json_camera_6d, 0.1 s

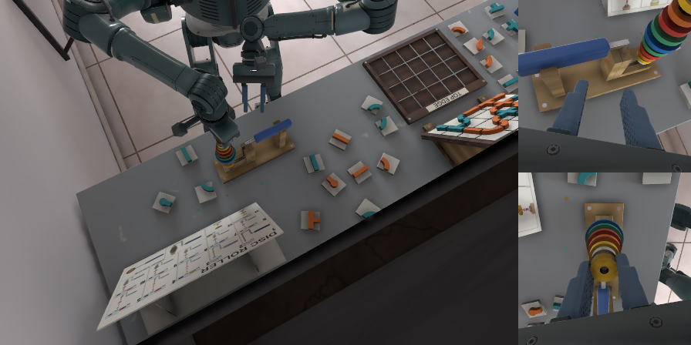R -96 -86 855, 2 33 94, -66 -70 26, 25. L -15 -184 948, -1 90 43, -100 -2 2, 36. Base. Camera 981, -2 -34 -94
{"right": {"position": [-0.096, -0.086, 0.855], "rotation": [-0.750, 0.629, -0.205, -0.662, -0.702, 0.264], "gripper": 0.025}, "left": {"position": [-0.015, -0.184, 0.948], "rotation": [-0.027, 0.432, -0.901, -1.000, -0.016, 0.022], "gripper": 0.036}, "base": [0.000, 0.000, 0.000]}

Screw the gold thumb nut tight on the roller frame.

{"right": {"position": [-0.096, -0.086, 0.855], "rotation": [-0.971, 0.231, -0.069, -0.241, -0.914, 0.326], "gripper": 0.015}, "left": {"position": [-0.015, -0.184, 0.948], "rotation": [-0.028, 0.432, -0.901, -1.000, -0.016, 0.023], "gripper": 0.036}, "base": [0.000, 0.000, 0.000]}
